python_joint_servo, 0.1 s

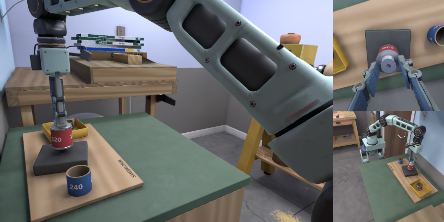R joints -11 49 17 46 -12 86 -68, 642 194 152, -1 0 -100, -100 -2 1, 41. Torso joints 299. Base. Camera 13 257 347, 80 -53 -28, -54 -84 5
arm.servo_j([-0.188, 0.858, 0.292, 0.810, -0.218, 1.503, -1.191])
arm.gripper.move(0.041)
torso.move(0.299)
base.move(0.000, 0.000, 0.000)

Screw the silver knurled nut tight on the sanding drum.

arm.servo_j([-0.154, 0.867, 0.379, 0.811, -0.288, 1.511, -1.678])
